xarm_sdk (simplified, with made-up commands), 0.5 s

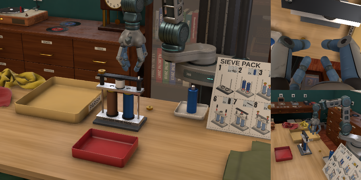R 520 -132 223, 0 0 -100, -41 -91 -1, 42, tips 0 -30 158, 31 0 157, 0 30 158, -30 0 158. Base. Camera 1859 668 777, -79 -46 -39, -51 86 1
arm.set_servo_cartesian([519.5, -132.3, 222.9, -179.7, -0.1, -24.1])
arm.set_gripper_position(222)
arm.move_thumb(0.0, -30.5, 157.6)
arm.move_index(30.6, 0.0, 157.5)
arm.move_middle(0.0, 30.4, 157.8)
arm.move_ring(-30.3, 0.0, 157.7)
base.move(0.0, 0.0, 0.0)

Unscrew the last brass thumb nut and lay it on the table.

arm.set_servo_cartesian([615.0, -195.9, 268.0, -179.9, 0.0, -76.4])
arm.set_gripper_position(221)
arm.move_thumb(0.0, -30.4, 157.6)
arm.move_index(30.5, 0.0, 157.5)
arm.move_middle(0.0, 30.3, 157.8)
arm.move_ring(-30.1, 0.0, 157.9)
